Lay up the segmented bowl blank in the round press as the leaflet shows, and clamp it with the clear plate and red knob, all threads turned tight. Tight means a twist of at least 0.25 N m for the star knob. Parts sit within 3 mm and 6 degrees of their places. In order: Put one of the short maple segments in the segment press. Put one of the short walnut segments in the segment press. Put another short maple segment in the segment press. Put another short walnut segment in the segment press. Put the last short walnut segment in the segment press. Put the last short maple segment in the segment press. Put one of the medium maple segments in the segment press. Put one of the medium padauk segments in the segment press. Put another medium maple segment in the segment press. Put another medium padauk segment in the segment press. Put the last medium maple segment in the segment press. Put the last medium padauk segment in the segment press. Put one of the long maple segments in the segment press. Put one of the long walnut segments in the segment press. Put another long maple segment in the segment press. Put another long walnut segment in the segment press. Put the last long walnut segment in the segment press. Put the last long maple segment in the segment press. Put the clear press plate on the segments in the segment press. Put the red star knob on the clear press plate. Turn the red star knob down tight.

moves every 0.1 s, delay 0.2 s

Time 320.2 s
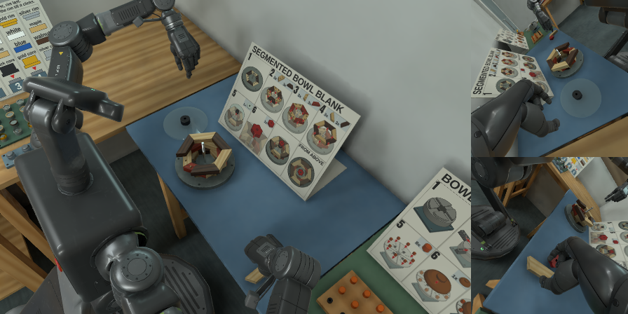C552 R515721333510599504438504578021t515522624i515572625m506544574r490540566l479539559e501674243 L458693488499600501442499581021t515479624i515427625m507456574r490460566l479461559e379659479

R500512499
R499511500
R499509500
R499506500
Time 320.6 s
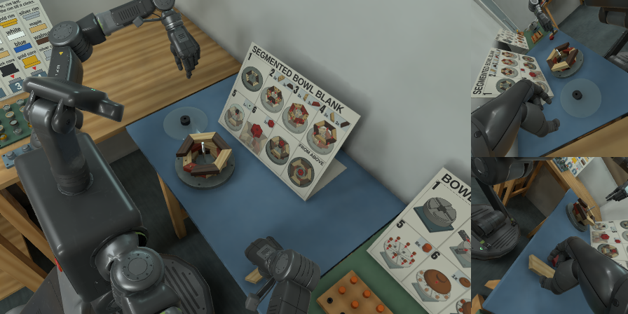C552 R516725333510599504438503578021t515522624i515572625m506544574r490540566l479539559e501674243 L458693488499600501442499581021t515479624i515427625m506456574r490460566l479461559e379659479

R500504500
hold
hold
hold
